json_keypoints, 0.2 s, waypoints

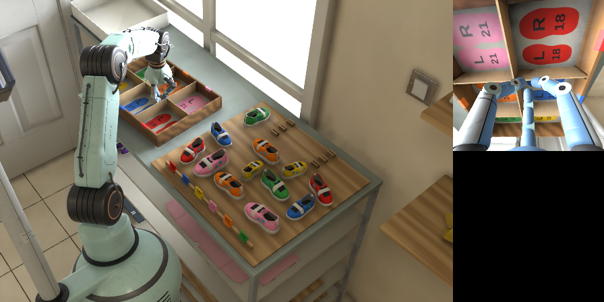R 336 -462 907, 6 -2 -100, 51 86 1, 12, tips 0 -14 147, 12 7 147, -12 7 147. Base. Camera -960 319 2144, 53 -45 -71, -64 -77 1
{"arm": {"points": [328.2, -459.3, 1026.7, 327.4, -475.9, 906.8, 343.8, -448.0, 907.1], "thumb": [0.0, -14.1, 146.6], "index": [12.3, 6.9, 146.7], "middle": [-12.4, 7.3, 146.9]}, "base": [0.0, 0.0, 0.000]}

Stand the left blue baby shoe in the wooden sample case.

{"arm": {"points": [313.2, -461.6, 1040.8, 310.8, -477.9, 920.8, 328.1, -450.7, 921.1], "thumb": [0.0, -14.7, 146.5], "index": [12.8, 6.5, 146.9], "middle": [-12.3, 7.1, 146.9]}}
